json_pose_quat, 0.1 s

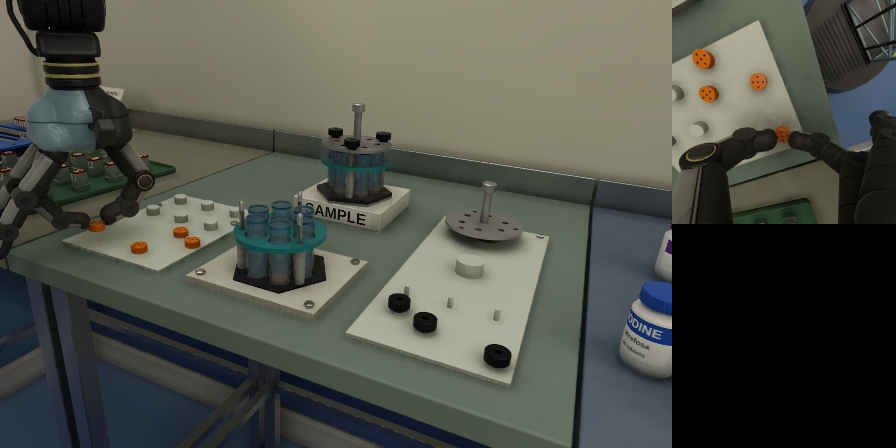R 425 -28 31, 0 0 -100, -78 63 0, 12, tips 0 -20 158, 30 112 167, 0 15 160, -30 112 167. Camera -119 -462 295, 91 18 -37, 21 -98 4
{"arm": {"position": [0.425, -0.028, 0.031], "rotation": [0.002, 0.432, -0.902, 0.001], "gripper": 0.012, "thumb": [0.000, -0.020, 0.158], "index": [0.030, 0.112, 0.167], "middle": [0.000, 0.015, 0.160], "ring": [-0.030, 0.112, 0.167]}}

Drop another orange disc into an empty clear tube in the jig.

{"arm": {"position": [0.420, -0.060, 0.052], "rotation": [0.002, 0.404, -0.915, 0.001], "gripper": 0.000, "thumb": [0.000, -0.016, 0.156], "index": [0.030, 0.104, 0.172], "middle": [0.000, 0.007, 0.156], "ring": [-0.030, 0.104, 0.172]}}
